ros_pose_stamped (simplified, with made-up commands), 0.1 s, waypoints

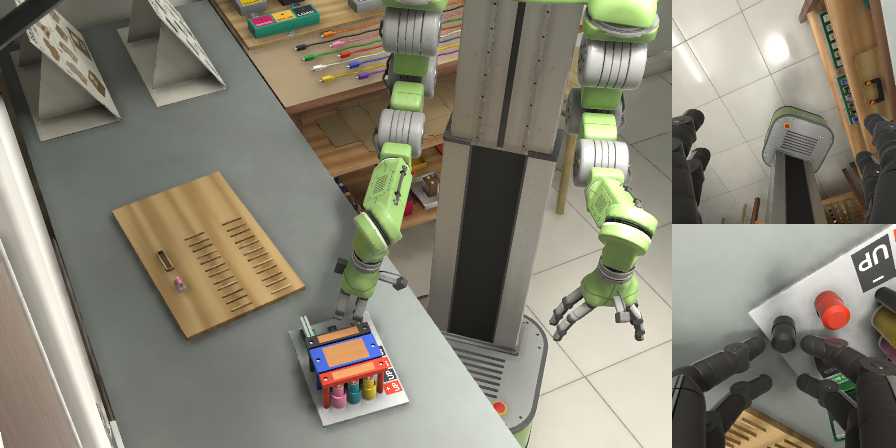R 495 -203 49, 1 -22 -98, 99 11 -2, 28, tips 18 -22 146, 18 22 146, -18 18 145, -18 -19 146. L 491 274 160, 0 0 -100, 31 -95 0, 126, tips 18 74 147, 18 -74 147, -18 -74 147, -18 74 147. Base. Camera 1603 145 1415, -68 -23 -70, -31 95 -1
right_pose: {position: {x: 0.4949, y: -0.2032, z: 0.0492}, orientation: {x: 0.663, y: 0.741, z: -0.080, w: 0.076}}
right_gripper: {position: 0.0279}
right_thumb: {thumb_x: 0.0184, thumb_y: -0.0223, thumb_z: 0.1460}
right_index: {index_x: 0.0184, index_y: 0.0216, index_z: 0.1460}
right_middle: {middle_x: -0.0184, middle_y: 0.0183, middle_z: 0.1452}
right_ring: {ring_x: -0.0184, ring_y: -0.0185, ring_z: 0.1456}
left_pose: {position: {x: 0.4908, y: 0.2738, z: 0.1601}, orientation: {x: 0.988, y: 0.156, z: -0.001, w: 0.001}}
left_gripper: {position: 0.1261}
left_thumb: {thumb_x: 0.0184, thumb_y: 0.0740, thumb_z: 0.1466}
left_index: {index_x: 0.0184, index_y: -0.0741, index_z: 0.1465}
left_middle: {middle_x: -0.0184, middle_y: -0.0741, middle_z: 0.1465}
left_ring: {ring_x: -0.0184, ring_y: 0.0741, ring_z: 0.1465}
base: {forward: 0.0000, left: 0.0000, turn_left: 0.000}

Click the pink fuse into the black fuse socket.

right_pose: {position: {x: 0.4964, y: -0.2763, z: 0.0736}, orientation: {x: 0.719, y: 0.687, z: -0.080, w: 0.068}}
right_gripper: {position: 0.0191}
right_thumb: {thumb_x: 0.0184, thumb_y: -0.0183, thumb_z: 0.1470}
right_index: {index_x: 0.0184, index_y: 0.0167, index_z: 0.1465}
right_middle: {middle_x: -0.0184, middle_y: 0.0166, middle_z: 0.1468}
right_ring: {ring_x: -0.0184, ring_y: -0.0175, ring_z: 0.1466}
left_pose: {position: {x: 0.4901, y: 0.2743, z: 0.1602}, orientation: {x: 0.988, y: 0.153, z: 0.001, w: 0.000}}
base: {forward: 0.0001, left: 0.0000, turn_left: 0.000}
